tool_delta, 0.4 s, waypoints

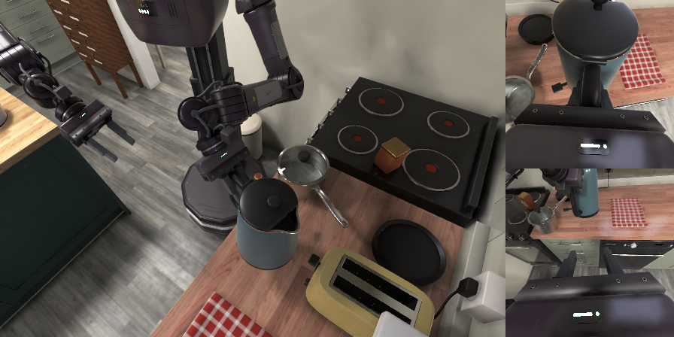R -351 492 443, 73 57 -39, -47 0 -88, 50. L -47 534 328, 45 74 -50, -74 0 -67, 24. Camera 762, -4 80 60, 100 5 0

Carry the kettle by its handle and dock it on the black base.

R501499500500500500500 L521412473496505503476
